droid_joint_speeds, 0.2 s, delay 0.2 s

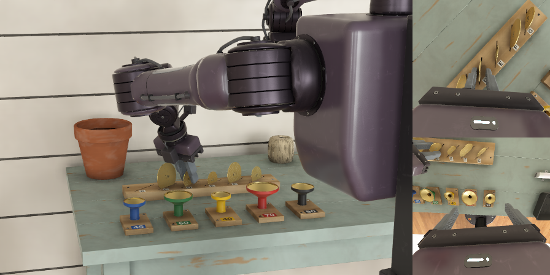R joints 126 14 -116 88 -75 35 160, 509 -56 234, 0 0 -100, 0 -100 0, 110. L joints 79 23 -84 52 -63 5 57, 678 106 45, 22 -38 -90, -87 -50 0, 20. Torso joints 704. Camera -846 695 544, 90 -37 -24, -38 -92 0

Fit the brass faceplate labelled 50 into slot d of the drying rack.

[0.00, 0.00, 0.00, 0.00, 0.00, 0.00, 0.00, 0.00, 0.08, -0.04, 0.00, -0.04, -0.12, 0.02, 0.02, 0.82, 0.000]
